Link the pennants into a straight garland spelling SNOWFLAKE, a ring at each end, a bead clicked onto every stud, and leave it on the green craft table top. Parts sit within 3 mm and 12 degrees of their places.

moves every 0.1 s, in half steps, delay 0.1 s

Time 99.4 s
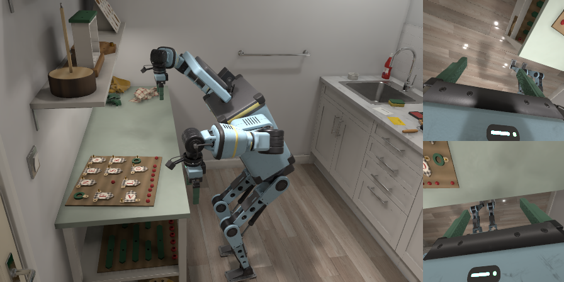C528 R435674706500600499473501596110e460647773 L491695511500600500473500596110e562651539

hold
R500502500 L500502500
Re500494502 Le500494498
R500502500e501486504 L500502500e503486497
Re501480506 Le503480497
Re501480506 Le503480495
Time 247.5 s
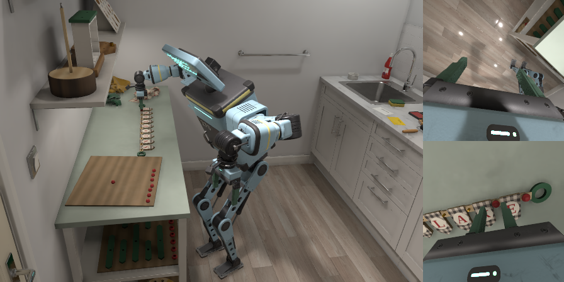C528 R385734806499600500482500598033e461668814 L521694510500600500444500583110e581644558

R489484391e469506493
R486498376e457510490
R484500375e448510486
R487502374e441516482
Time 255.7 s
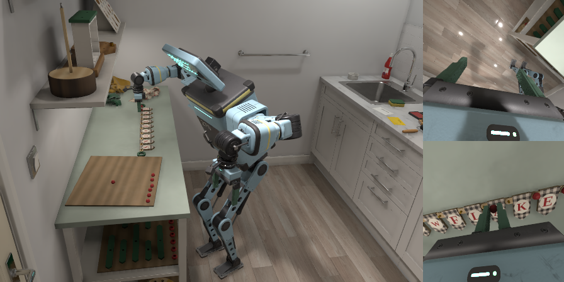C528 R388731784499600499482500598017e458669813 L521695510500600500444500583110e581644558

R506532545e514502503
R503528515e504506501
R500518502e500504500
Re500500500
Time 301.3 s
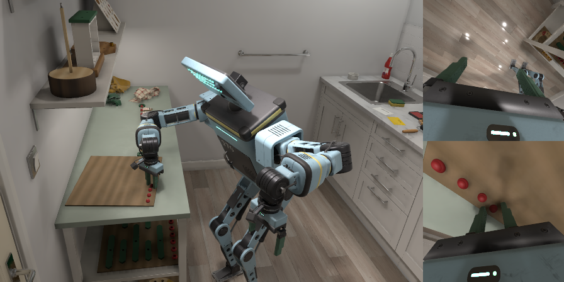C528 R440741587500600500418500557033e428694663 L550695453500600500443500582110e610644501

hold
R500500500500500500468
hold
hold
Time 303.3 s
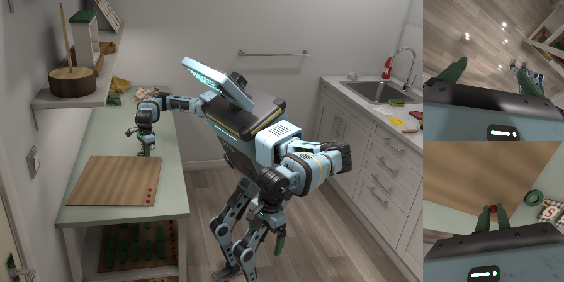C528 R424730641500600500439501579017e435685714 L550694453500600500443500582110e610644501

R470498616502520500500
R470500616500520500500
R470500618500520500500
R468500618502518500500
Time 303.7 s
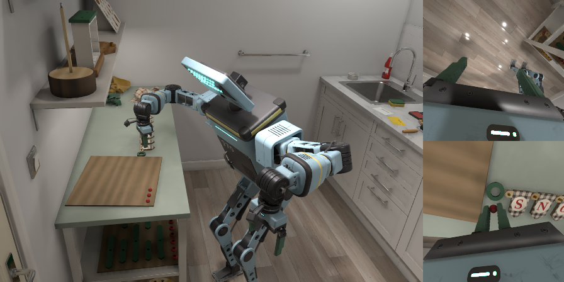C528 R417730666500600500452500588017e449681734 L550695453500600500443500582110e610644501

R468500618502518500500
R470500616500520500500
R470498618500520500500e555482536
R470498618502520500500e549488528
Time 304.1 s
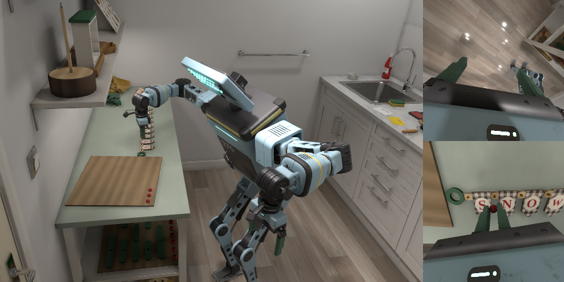C528 R410730691500600500465500594017e463675745 L550695453500600500443500582110e610644501

R470500616502518500500e537488519
R471504612502518500500e531492516
R476514595502516500500
R481526572502512500500
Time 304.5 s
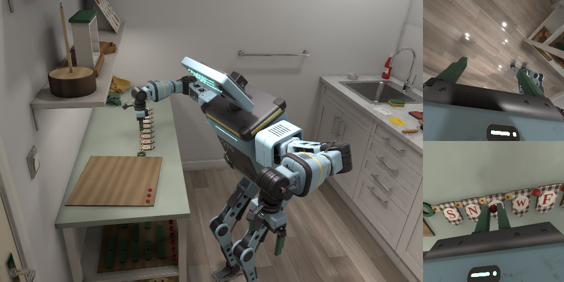C528 R403731715500600500478500598017e471672750 L550694453500600500443500582110e610644501

R491532539
R497528512500502500500
R500516500
hold
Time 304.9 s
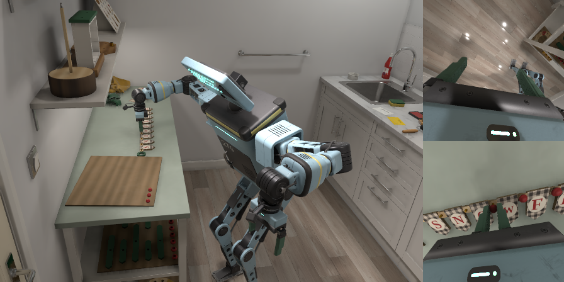C528 R401737722501600500482500598017e472672751 L550695453500600500443500582110e610644501

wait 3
R500500500
hold
hold
R500508500
R502514499
R502518499
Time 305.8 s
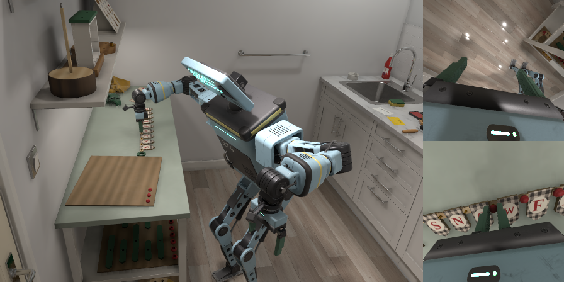C528 R401738722500600500482500598017e472672751 L550695453500600500443500582110e610644501

R500518500
R500518500
R500516500
R500518500
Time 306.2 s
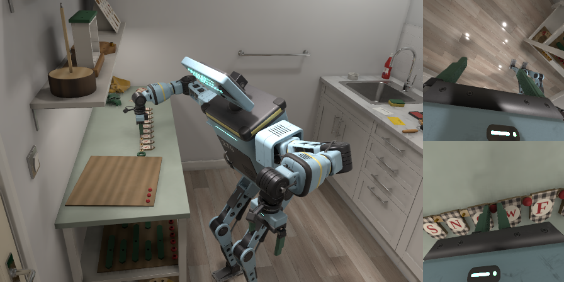C528 R401741722500600500482500598017e471672750 L550694453500600500443500582110e610644501

R500522500500500500500
R500522500
hold
R500514500
R500508500
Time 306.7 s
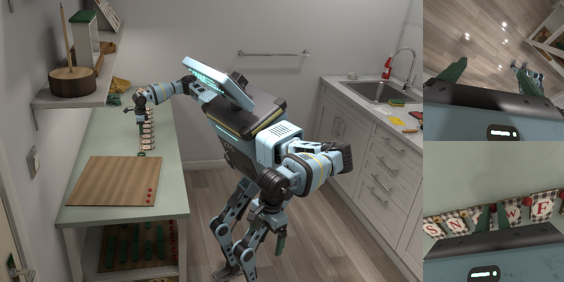C528 R401741722499600500482500598017e472672750 L551695453500600500443500582110e610644501

R500500500
R500494500
hold
hold
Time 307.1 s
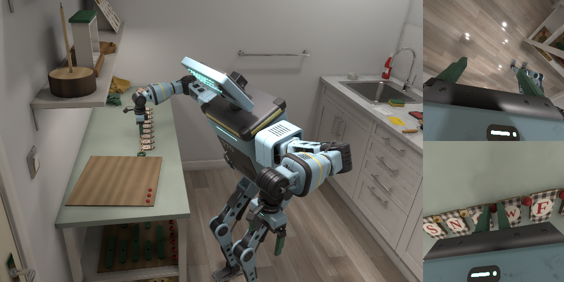C528 R401741722500600500482500598017e472672750 L550695453500600500443500582110e610644501

R500498500
hold
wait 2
R502502500
R502504500
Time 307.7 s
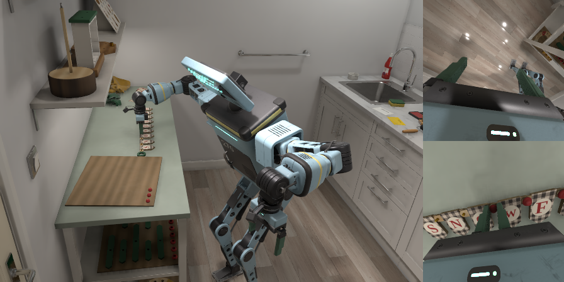C528 R401740722500600500482500598017e472672750 L550694453500600500443500582110e610644501

R500504500
R500502500500500500516
hold
hold
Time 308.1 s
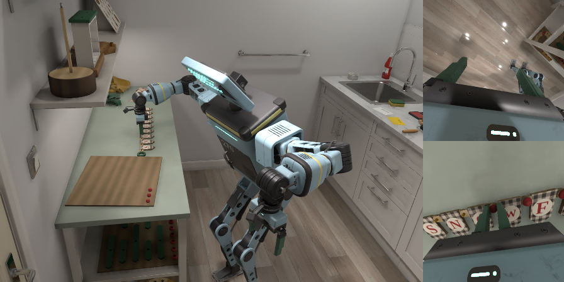C528 R401741722500600500482500598024e472672750 L550694453500600500443500582110e610644501

hold
R500498500
R500486500
R500472498
R504456484
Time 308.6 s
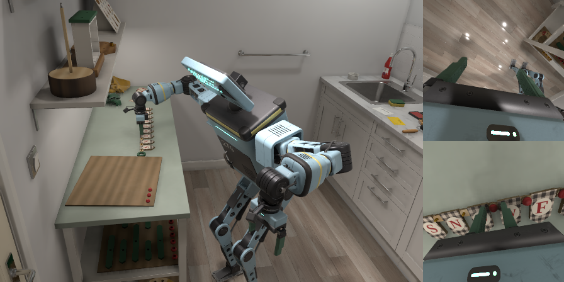C528 R401740722500600500482500598033e472672751 L550695453500600500443500582110e610644501

R507448463
R516462426
R523484394
R528496381
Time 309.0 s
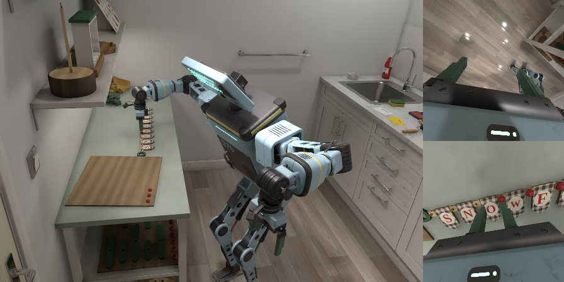C528 R404731714500600500482500598033e471672750 L550694453500600500443500582110e610644501

R528500379
R529500377
R529502377
R527502377
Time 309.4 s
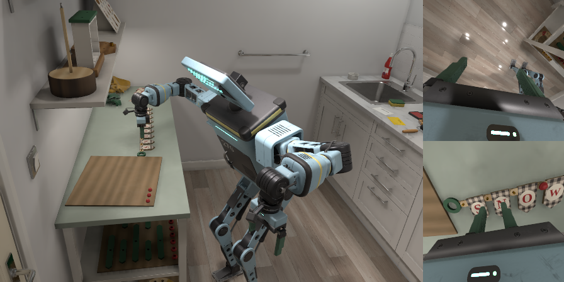C528 R410730689500600501482499598033e462675745 L550694453500600500443500582110e610644501

R527500377
R529500377e429528434
R529500377498500501500e431522426
R529500377e432522414
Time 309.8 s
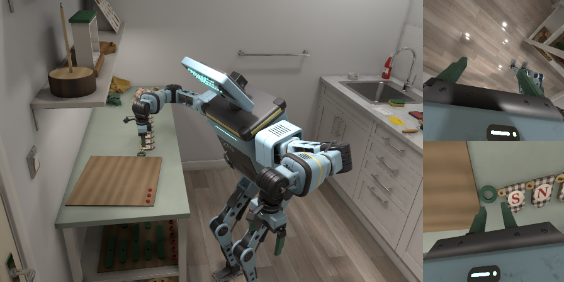C528 R417730662501600501482499598033e448681733 L550694453500600500443500582110e610644501

R529502377e434522404
R529500377e440518397
R529500377
R529500377
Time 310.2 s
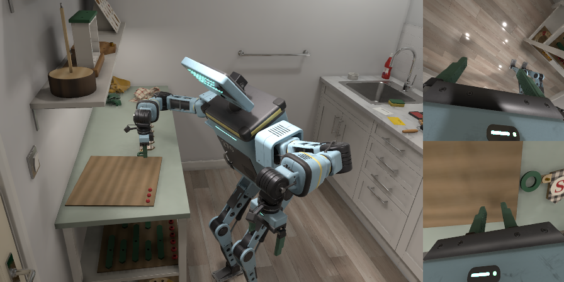C528 R424730636500600500482500598033e434686712 L550695453500600500443500582110e610645501

R528502379
R528500379
R528500379e483502379
R529500377e494498379
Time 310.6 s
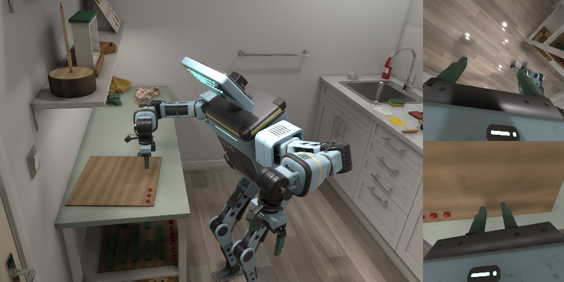C528 R431730611500600501482499598033e427689686 L550695453500600500443500582110e610644501

R528502381e503498382
R525506395
R520514414
R512520447
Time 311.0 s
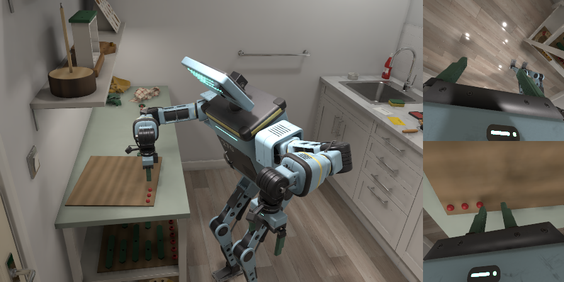C528 R437731586500600501482499598033e428689661 L550695453500600500443500582110e610644501

R505524479
R499516496
R500506500
hold
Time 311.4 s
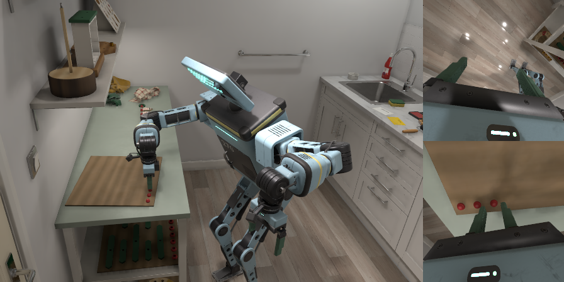C528 R439735579500600500482500598033e430691654 L550694453500600500443500582110e610644501

hold
hold
R500512502
R499524504
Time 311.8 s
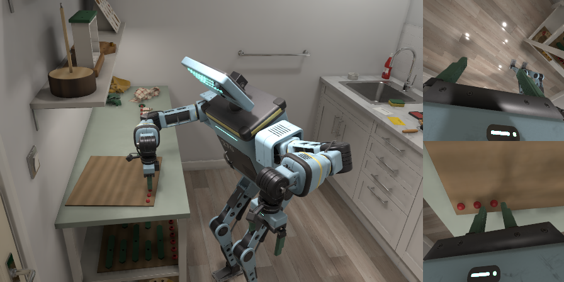C528 R439735579500600500482500598033e430691654 L550694453500600500443500582110e610644501

R500530502
R500526502
R500516500
R500506500
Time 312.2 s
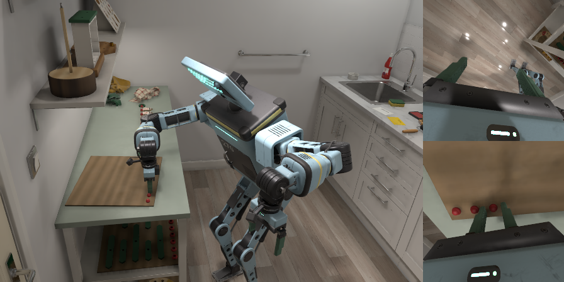C528 R439741579500600500482500598033e430694655 L550695453500600500443500582110e610644501

hold
hold
R500500500500500500468
hold
hold
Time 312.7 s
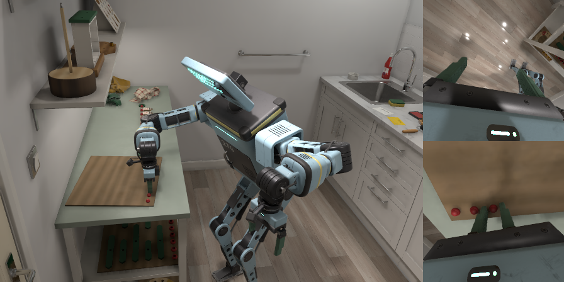C528 R439741579500600500482500598020e430694655 L550695453500600500443500582110e610644501

hold
R500492500
R500480500
R498464508
